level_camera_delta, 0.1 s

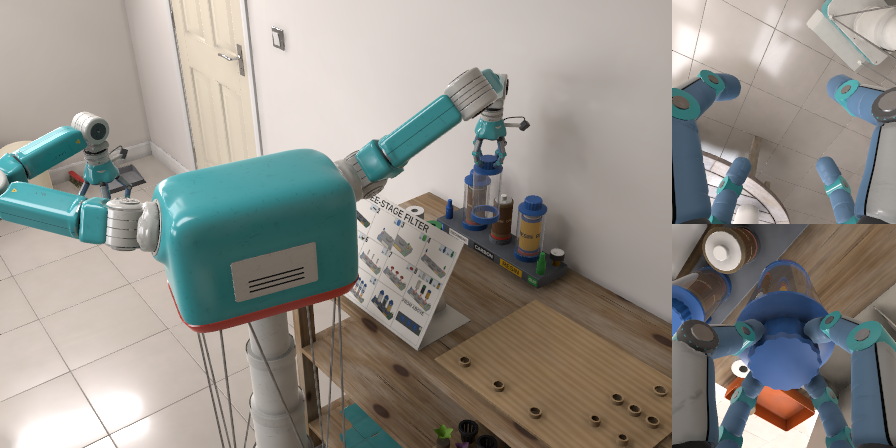R 378 918 1823, 1 100 0, -83 1 -56, 41, tips 0 -27 123, 28 0 122, 0 28 122, -27 0 122. L -626 913 1649, 0 100 0, 96 0 29, 80, tips 0 46 123, 47 0 123, 0 -47 123, -46 0 123. Base. Camera 1259, -2 52 86, 100 5 0

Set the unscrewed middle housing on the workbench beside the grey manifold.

R487545485500500500485t500519492i473500487m500474487r527500487 L500500500t500499500i500500500m500500500r500500500 B500500500
